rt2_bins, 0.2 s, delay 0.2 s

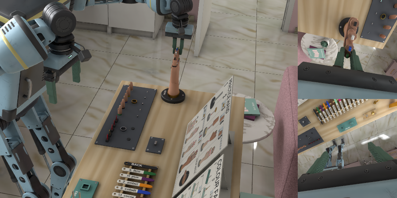R 402 -321 428, 0 0 -100, 0 -100 0, 110. L 478 426 210, 0 0 -100, -98 -18 0, 16. Base. Camera 1004 -1189 1100, -31 77 -56, 92 39 3

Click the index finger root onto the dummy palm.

0 128 128 128 128 128 128 0 128 128 128 128 128 128 254 128 128 128
